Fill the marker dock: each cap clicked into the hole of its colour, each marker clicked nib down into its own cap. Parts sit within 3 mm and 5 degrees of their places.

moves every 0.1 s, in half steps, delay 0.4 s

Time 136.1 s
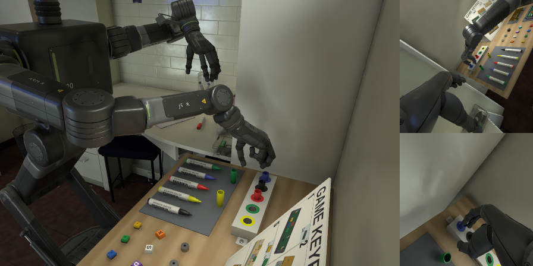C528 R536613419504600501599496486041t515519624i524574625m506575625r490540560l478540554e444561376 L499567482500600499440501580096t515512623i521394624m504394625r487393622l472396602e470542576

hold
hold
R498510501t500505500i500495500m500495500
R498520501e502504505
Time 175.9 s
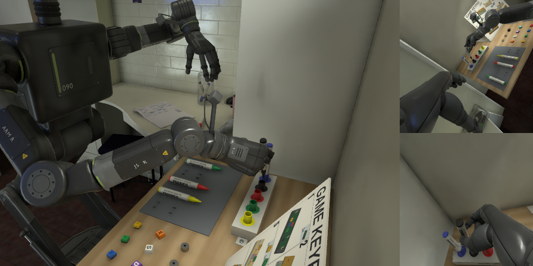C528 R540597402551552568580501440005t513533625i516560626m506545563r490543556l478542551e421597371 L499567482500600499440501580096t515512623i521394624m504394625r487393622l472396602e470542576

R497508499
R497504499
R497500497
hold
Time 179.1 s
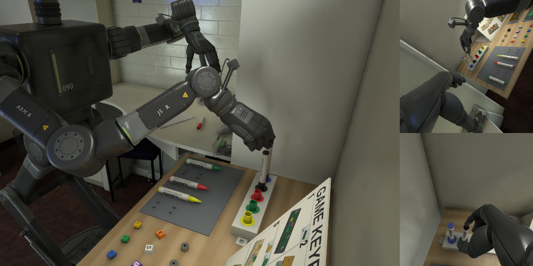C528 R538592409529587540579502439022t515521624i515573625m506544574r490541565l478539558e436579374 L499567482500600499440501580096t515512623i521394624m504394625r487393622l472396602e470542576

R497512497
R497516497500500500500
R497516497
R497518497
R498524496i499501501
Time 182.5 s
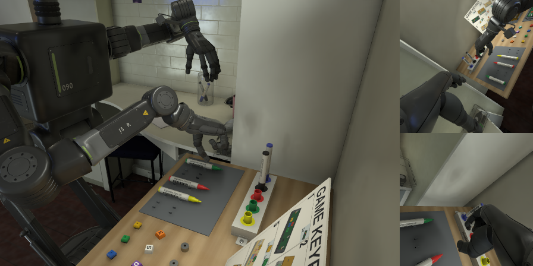C528 R509606415526596495590478537022t515521624i515573625m507544574r490540566l479539559e418583355 L499567482500600499440501580096t515512623i521394624m504394625r487393622l472396602e470542576

R457538506465460481500
R471528504471468485500
R481520502479476488500
R489510500488484492500
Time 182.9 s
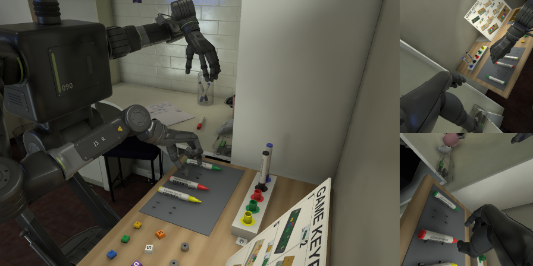C528 R495616417542589481569482570022t515521624i515573625m507544574r490540566l479539559e408584348 L499567482500600499440501580096t515512623i521394624m504394625r487393622l472396602e470542576

R495504498
R499500498499498498500
hold
hold
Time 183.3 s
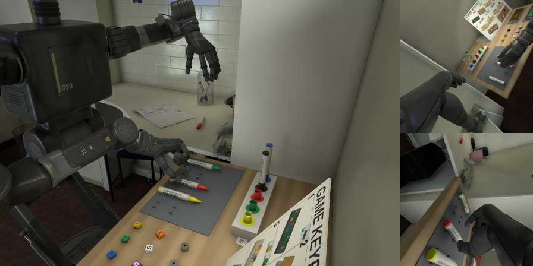C528 R488623419560576475545494589022t515521624i515573625m507544574r490540566l479539559e403584346 L499567482500600499440501580096t515512623i521394624m504394625r487393622l472396602e470542576

hold
hold
hold
R501500497
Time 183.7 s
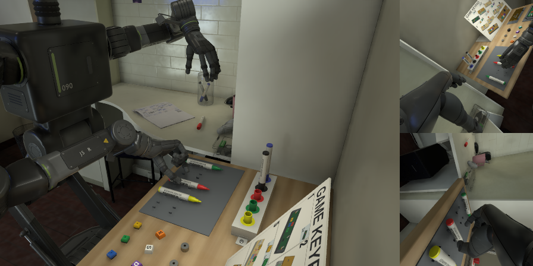C528 R487624419562574475542496591022t515521624i515573625m507544574r490540566l479539559e403584345 L499567482500600499440501580096t515512623i521394624m504394625r487393622l472396602e470542576

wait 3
R497510499t500504500i500494500
R497522499
R497530499t500504500
R500528500t500504500i501494500
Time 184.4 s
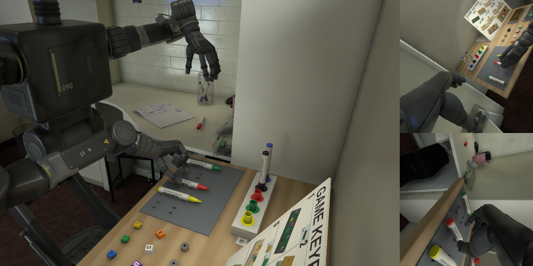C528 R487624419562574475542496591022t515521624i515573625m507544574r490540566l479539559e403584345 L499567482500600499440501580096t515512623i521394624m504394625r487393622l472396602e470542576

R499520498t500504500i501494500
R499508498t500504500i501494500
Rt501504500i500494500
Rt502505500i500495500
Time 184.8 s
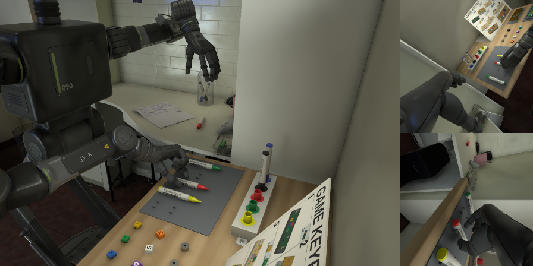C528 R487628419562574475542495591015t515525624i515567625m507544574r490540566l479539559e402586346 L499567482500600499440501580096t515512623i521394624m504394625r487393622l472396602e470542576

Rt502506500i501494500
Rt502506500i501494500
Rt502503499i501497499
R501500497t502509498i501491497m500500499r500500499
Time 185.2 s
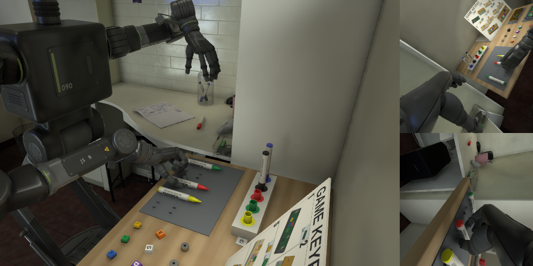C528 R487630419562574475542496591010t513528624i516560626m507544574r490540566l479539559e401588347 L498567482500600499440501580096t515512623i521394624m504394625r487393622l472396602e470542576

R500498496503502503500t503515495i503486494m500500497r500500497l500500498
R502490495509506505500t503519494i503482492l501500497
R506482493518512505500t502513496i502488495m500500497r500500497
R515470489529520507500t501508498i500492497m500500497r500500497l501501497
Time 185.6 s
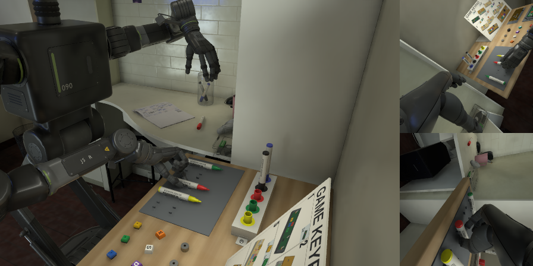C528 R487630419563574475542495591007t513529625i516558626m507544574r490540566l479539559e401588347 L498567483500600499440501580096t515512623i521394624m504394625r487393622l472396602e470542576

R523464483540526511500m500500497r500500497
R535456475550534513500m500500497r500500497l500500498
R547452468559540515500m500500497r500500497l500500498
R559448460565542517500
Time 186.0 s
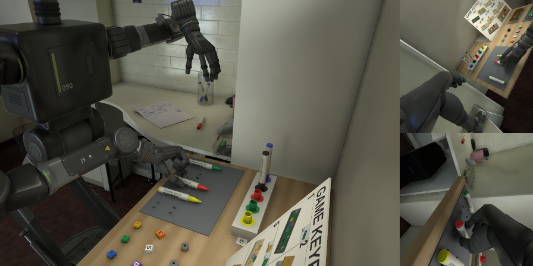C528 R488628418559578478547489588005t514530624i516557625m507544571r490540563l480539557e401587346 L499567482500600499440501580096t515512623i521394624m504394625r487393622l472396602e470542576

R569444453567542516500m500500497r500501498l500501498
R576438450567542516500e522492505
R579440447565542517500
R584440442565544517500i501492498m500501498r499501499l500501499
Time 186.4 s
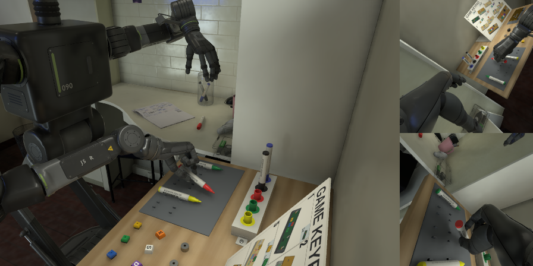C528 R496620414547588495568467565006t514530624i516557625m507544567r490540559l479539554e400588346 L499567482500600499440501580096t515512623i521394624m504394625r487393622l472396602e470542576

R583446445567544516500
R577452448565544517500t502511497i502490497r499501499
R572458450565544517500t501512497i502488496r500501499
R563466456565544517500t501514496i502487495
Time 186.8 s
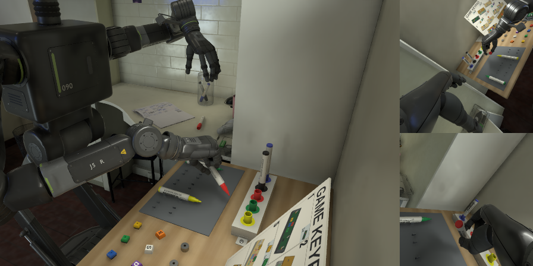C528 R509610407540590520585456530006t514530624i516557625m507544565r490541558l479540552e403587347 L499567482500600499440501580096t515512623i521394624m504394625r487393622l472396602e470542576

R553478463564542515500t502516495i503485494m500500499r500501499l500501499
R541488468559540515500t503517495i503484494
R527494477550534513500t503518494i503483493
R517500484538528511500t502516495i501485494
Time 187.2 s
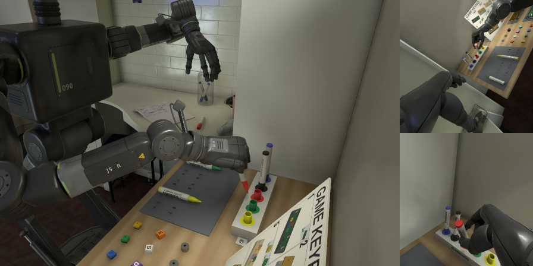C528 R527598396540577550592467478006t514530624i516557626m507545563r490542557l478541551e411588353 L499567482500600499440501580096t515512623i521394624m504394625r487393622l472396602e470542576

R509504491527520507500t502514496i501487495
R504504494517512503500t502509498i501492497e501508508
R499506498509506500500t502508498
Rm500500501l500500501
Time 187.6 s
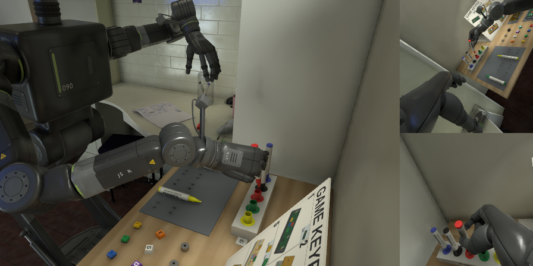C528 R534596392547560565585488449005t513531624i517557626m507545563r490543556l478542551e416592360 L499567482500600499440500580096t515512623i521394624m504394625r487393622l472396602e470542576

R497500499500500500500
R497496499
hold
hold
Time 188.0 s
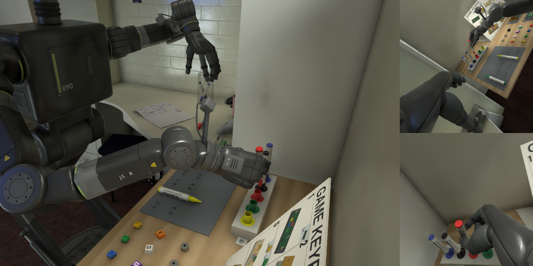C528 R536597391552552568580499440006t514530624i516557626m507545563r490543556l478542551e416594362 L499567482500600499440500580096t515512623i521394624m504394625r487393622l472396602e470542576

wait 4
R498508501502500504500
R499518503503498507500
R499526503
R500526500
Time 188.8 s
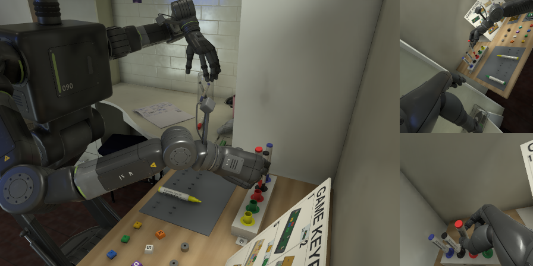C528 R536597391551552568580499440006t514530624i517557626m507545563r490543556l478542551e416594362 L499567482500600499440501580096t515512623i521394624m504394625r487393622l472396602e470542576

R498524501
R497518499
R497512499
hold
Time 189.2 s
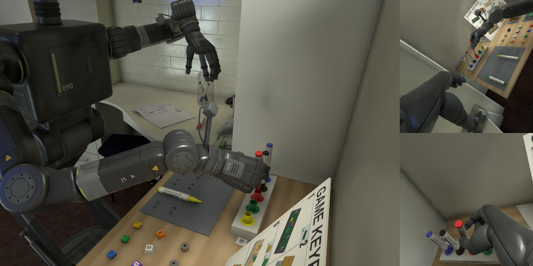C528 R536601391549553569581503441006t514530624i517557626m507545563r490543556l478542551e416594363 L499567482500600499440501580096t515512623i521394624m504394625r487393622l472396602e470542576

R497500499
R497500497
R497502497
R497502499498500501500
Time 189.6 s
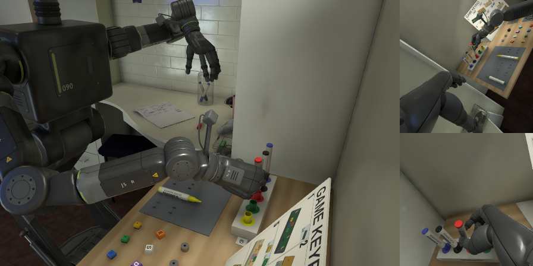C528 R536604391549553569581503441006t514530624i517557626m507545563r490543556l478542551e416596363 L499567482500600499440501580096t515512623i521394624m504394625r487393622l472396602e470542576

R503504507491500509500
R508500514482500515500
R508496512483502512500
hold
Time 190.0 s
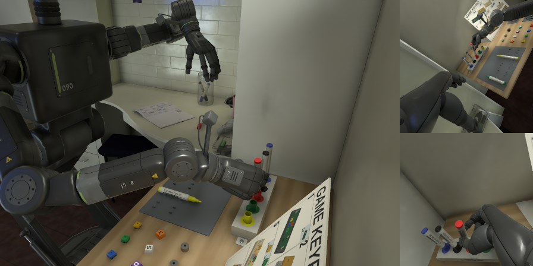C528 R536605391549553569581503441006t514530624i517557626m507545563r490543556l478542551e415596363 L499567482500600499440501580096t515512623i521394624m504394625r487393622l472396602e470542576

R497498499498500501500
Rt503509498r500500501l501499500
hold
hold
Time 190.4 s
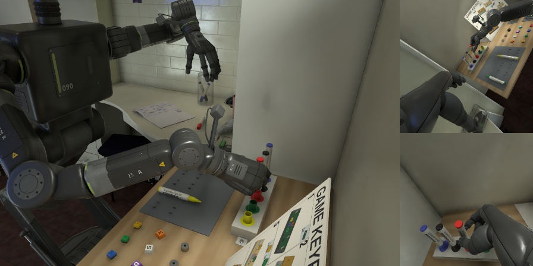C528 R537606393545562564580503440006t514530624i517557626m507545563r490543556l478542551e419594365 L499567483500600499440501580096t515512623i521394624m504394625r487393622l472396602e470542576

R502504504494500505500t501505499i500496499
R505508506489500509500t499500500i500501500r500500499l500501500
R503506507490500507500t500499500
R501496502t500498500i500501500
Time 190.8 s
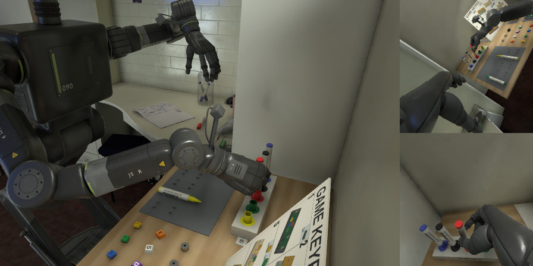C528 R537606393545563564580503440006t514530624i517557626m507545563r490543557l478541551e419593365 L499567482500600499440500580096t515512623i521394624m504394625r487393622l472396602e470542576

R497470499494500505500t500498500i500502500
R498442501488500508500t500497500i500503500
R499422503484500509500t500493500i499511500m500498503r500499502l501498502e532446488
R497422503483500512500t501492500i499512500m500500504r500498506l500499503
